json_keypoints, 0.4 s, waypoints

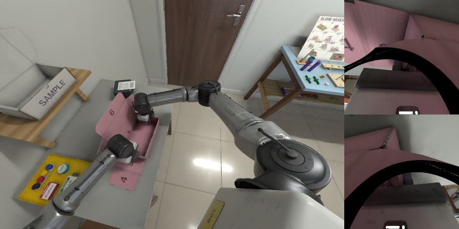R 544 -211 20, 1 0 -100, 45 -89 0, 9. L 446 -14 16, 0 0 -100, 45 -89 0, 3. Base. Camera 206 -52 641, 34 -39 -85, -75 -66 0
{"right": {"points": [543.4, -211.0, 139.9, 537.5, -198.0, 19.8, 550.5, -224.0, 19.9]}, "left": {"points": [445.6, -14.7, 136.0, 451.2, -24.6, 16.0, 441.1, -4.4, 16.0]}, "base": [0.0, 0.0, 0.000]}

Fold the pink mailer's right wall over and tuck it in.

{"right": {"points": [542.3, -211.9, 122.2, 536.3, -199.8, 2.2, 548.7, -224.6, 2.3]}, "left": {"points": [444.4, -13.6, 130.9, 449.0, -22.6, 10.9, 440.0, -4.7, 10.9]}, "base": [0.2, 0.1, 0.000]}
